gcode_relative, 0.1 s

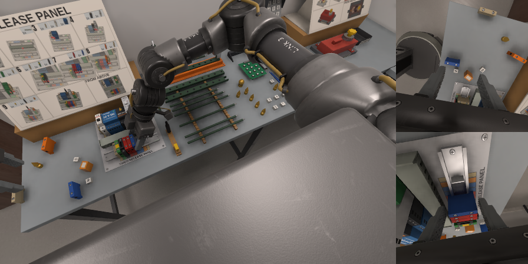R 450 54 843, -4 49 -87, -100 -8 0, 59. L 400 320 975, -1 0 -100, 100 0 -1, 59. Base. Camera 109 -28 1387, 43 -21 -88, -44 -90 0

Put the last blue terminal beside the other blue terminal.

T1 G91 G1 X-0.6 Y-1.3 Z10.8 A0.2 B-0.1 C0.5 S59.4
T2 G91 G1 X-2.6 Y-4.3 Z-5.9
